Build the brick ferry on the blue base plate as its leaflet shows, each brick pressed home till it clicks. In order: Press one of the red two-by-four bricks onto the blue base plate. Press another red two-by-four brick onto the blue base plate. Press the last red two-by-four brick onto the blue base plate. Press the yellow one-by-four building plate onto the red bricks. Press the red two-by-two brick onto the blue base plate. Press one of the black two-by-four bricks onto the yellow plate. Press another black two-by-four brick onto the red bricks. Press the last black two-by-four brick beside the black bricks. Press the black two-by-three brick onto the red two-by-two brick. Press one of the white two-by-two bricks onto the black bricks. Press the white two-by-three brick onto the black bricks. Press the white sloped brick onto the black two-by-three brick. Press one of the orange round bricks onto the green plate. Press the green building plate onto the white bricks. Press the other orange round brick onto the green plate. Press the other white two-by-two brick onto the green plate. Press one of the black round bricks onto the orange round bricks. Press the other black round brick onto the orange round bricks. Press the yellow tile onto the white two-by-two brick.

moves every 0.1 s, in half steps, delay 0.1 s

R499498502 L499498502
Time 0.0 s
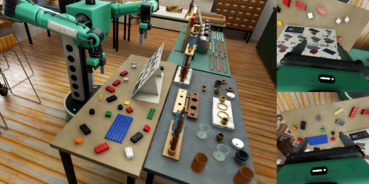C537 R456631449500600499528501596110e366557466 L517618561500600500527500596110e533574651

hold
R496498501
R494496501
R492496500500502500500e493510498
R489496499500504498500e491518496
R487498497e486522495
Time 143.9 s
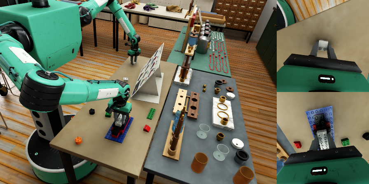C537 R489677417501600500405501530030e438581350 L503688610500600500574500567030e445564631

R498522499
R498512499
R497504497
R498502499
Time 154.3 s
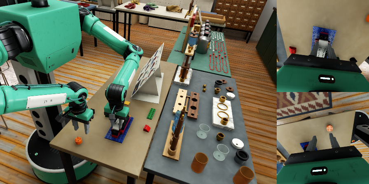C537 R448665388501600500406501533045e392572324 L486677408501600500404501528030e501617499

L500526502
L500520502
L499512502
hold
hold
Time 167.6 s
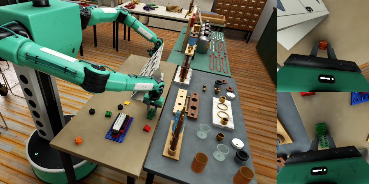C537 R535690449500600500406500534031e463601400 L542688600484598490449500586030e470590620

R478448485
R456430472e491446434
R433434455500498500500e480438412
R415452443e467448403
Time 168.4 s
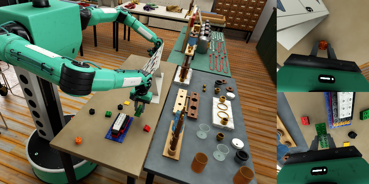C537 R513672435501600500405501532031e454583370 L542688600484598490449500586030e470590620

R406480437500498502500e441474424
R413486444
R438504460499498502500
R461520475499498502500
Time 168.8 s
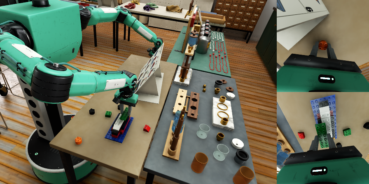C537 R496668423501600500405501530031e442577354 L542688600484598490449500586030e470590620

R481518488
hold
hold
hold
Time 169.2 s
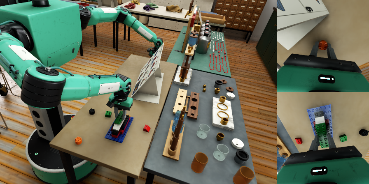C537 R489671419500600499404500529031e439578351 L542688600483598490449500586030e470590620

R498504499
R498510499502500500500
R498510500
R500506500
R500502500
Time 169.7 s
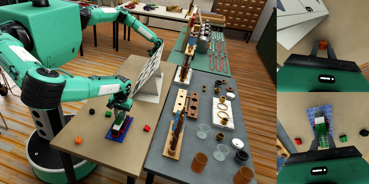C537 R489673419500600500404500530031e439580351 L542688600484598490449500586030e470590620

R498502500
R498500499
R500500498
R498502499
R496502499
R496502501
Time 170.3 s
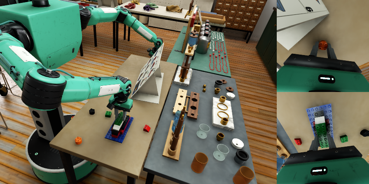C537 R489673419500600500404500529031e439580351 L542688600484598490449500586030e470590620

R498504500
R498512500
R498522500
R498530499
R498538499
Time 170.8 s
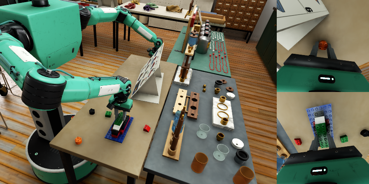C537 R489673419500600500404500529031e439580351 L541688600484598490449500586030e470590619

hold
R498530499
R498516499
R498504499
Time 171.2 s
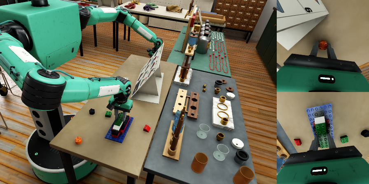C537 R489674419500600500404500530031e439581351 L541688600484598490449500586030e470590619

R498500499
Re502492501
hold
hold
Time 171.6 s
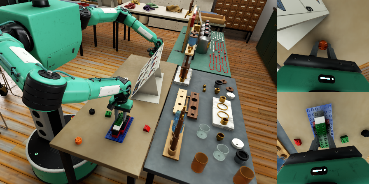C537 R490674419500600500404500529031e439581351 L542688600483598490449500586030e470590620

R496500501500500500514
hold
hold
hold
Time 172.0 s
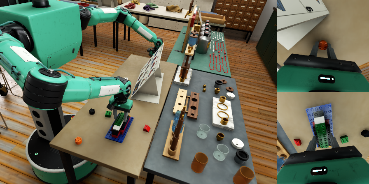C537 R489674419500600500404500529045e440580351 L542688600484598490449500586030e470590620

R498496499 L498496499
R498486499 L498486499
R497472497500500500505 L490476502
R485444491500502500500 L460470512500496500500
R469424483500504500500 L422474520498492500500
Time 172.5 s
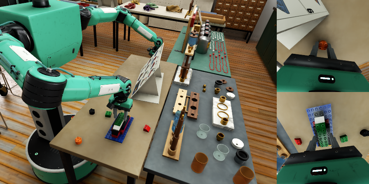C537 R489672419500600500404500530050e439579351 L541686600484598490449500586030e469589621

R441432470500506500500 L398480520498488500500
R416458455500506500500e433468449 L390488507498488500500
R404490446500506500500 L398490472500488500500
R403510444500506500500 L415490435500488500500
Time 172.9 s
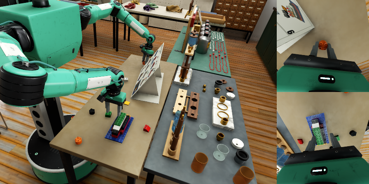C537 R478659413500600500406500533050e429571342 L523682604485598489443500582030e454580629

R404530446500506502500 L437488407500488502500
R409542449500506502500 L454486394499488502500
R411552452 L464486390499488502500
R416558455498504500500e430526468 L464486390498488500500
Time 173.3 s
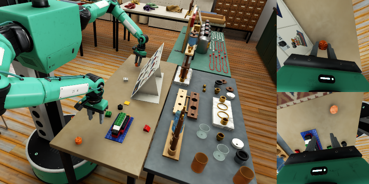C537 R461663403501600500407500537050e411573331 L510680589486598488436500577030e449576631

R421562458500506500500e436526477 L464484390500488500500
R431562464500506500500e437542479 L464484390500488500500e519512493
R452554475e444552483 L465484387500488500500
R472544487500502500500e472544495 L465486387499488502500
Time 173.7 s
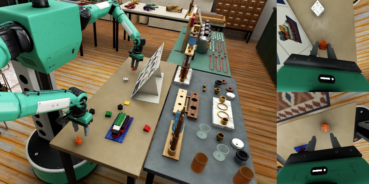C537 R443677393500600500409500541050e396580325 L502677564487598487429500570030e453579629

R488526495 L467486389499488502500
L465488389500488500500
L464486390500488500500e564536461
L464486390500488500500e571534453
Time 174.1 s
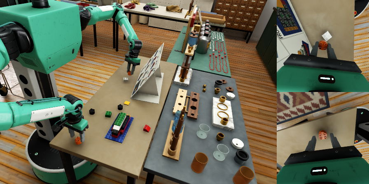C537 R440683391500600500409500541050e392586324 L496675540488598486423500564030e463587624

R498500499 L469484388500488500500e576540441
L473486387500490500500
L479486386500490500500
L485486386500488500500
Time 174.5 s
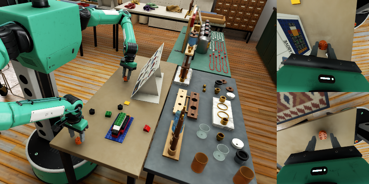C537 R440683391500600500409500541050e392586324 L490672516489598485418500557030e478595613

L493486384500488500500
L497486383500488500500
L499486385500488500500
L501486384498488499500e556526389
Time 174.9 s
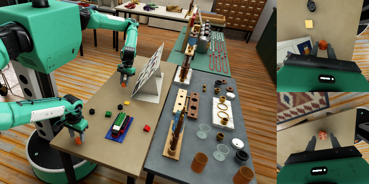C537 R440683391500600500409500541050e392586324 L489670492490598484413499550030e494605593

L502486386498488499500
L502486386500488498500
L502486386500488500500
L502486386500488500500
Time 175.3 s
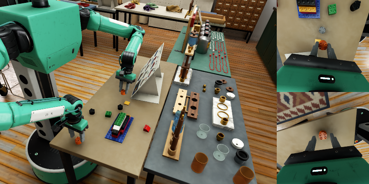C537 R440683391500600500409500541050e392586324 L490667468492598483409499542030e505610569

L502486386500488498500
L502486386500488498500
L503490392500488498500
L501496401498490499500
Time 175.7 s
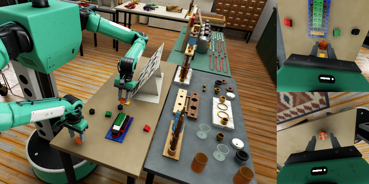C537 R440683391500600500409500541050e392586324 L491665444493598483406499534030e510613544

L501512430498492499500
L500524461498494500500
L501520487
L500506498
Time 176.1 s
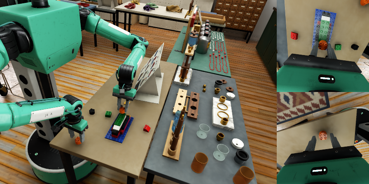C537 R440684391500600500409500541050e392586324 L492667428494598482404499528030e509615529

hold
hold
hold
hold
R501498504 L501498506
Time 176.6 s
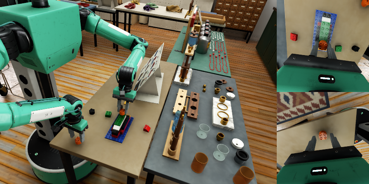C537 R440684391500600500409500541050e392586324 L492668427494598482404499528030e509615529

R501498506
hold
hold
hold
R499514502 L498504500501500498500
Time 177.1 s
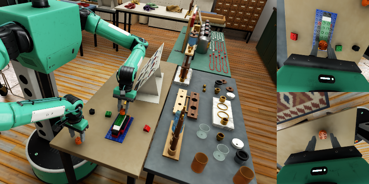C537 R440683391500600500409500541050e393586324 L492668428494598482404499528030e509615529

R499528502 L500508500
R499528502 L500508500500498498500
R500516502498502500460 L500504502
R499504504498500500460 L499502504
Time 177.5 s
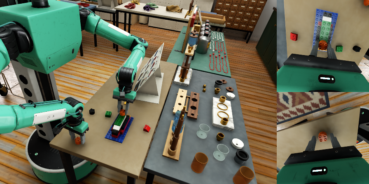C537 R440688391500600500409500541050e394588325 L492669427495598482404500527030e508616528

R499500502500500500461 L499502504
hold
hold
R500498502 L499502502
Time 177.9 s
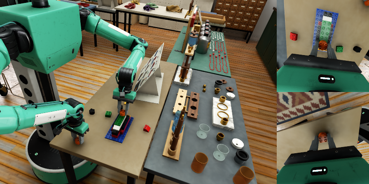C537 R440689391500600500409500542030e395589325 L492670428496598482404501527030e508616529

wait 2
L499504502
R499498502 L499508502
L499514502
L499518502
L499518502
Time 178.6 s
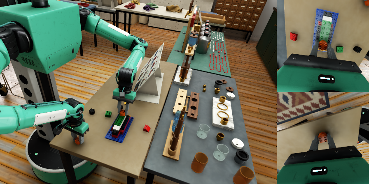C537 R440689392500600500409500542030e395589325 L492670428496598482404501527030e508616529

L499516502
hold
L499510502
L499504502
L499502502
